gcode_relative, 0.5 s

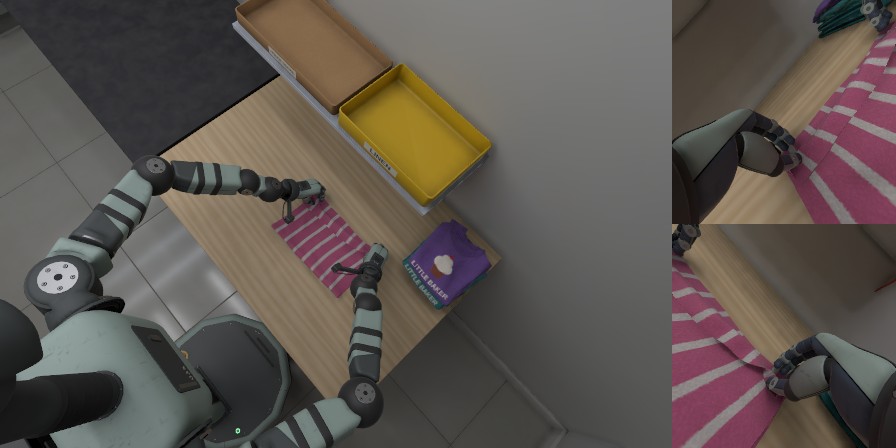R 648 -71 842, 15 19 -97, 96 21 19, 14, tips 12 26 104, 17 52 105, 3 52 105, -11 53 102. L 641 169 842, 15 -18 -97, -96 19 -19, 13, tips 13 -26 104, 18 -52 105, 4 -52 105, -10 -52 102. Base. Camera 331 -172 1963, 26 20 -95, 74 -67 6

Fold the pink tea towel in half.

T1 G91 G1 X38.5 Y-1.6 Z1.8 A1.6 B-6.5 C-0.1 S34.0
T1 M100 (thumb) -0.1 -10.6 -0.2
T1 M100 (index) -0.3 11.1 0.0
T1 M100 (middle) -0.2 11.1 -0.1
T1 M100 (ring) 0.0 12.1 0.1
T2 G91 G1 X38.3 Y1.9 Z1.0 A-1.1 B-7.1 C0.1 S33.6
T2 M100 (thumb) -0.1 12.3 0.0
T2 M100 (index) 0.0 -11.9 0.2
T2 M100 (middle) -0.1 -11.8 0.1
T2 M100 (ring) 0.0 -11.6 0.0
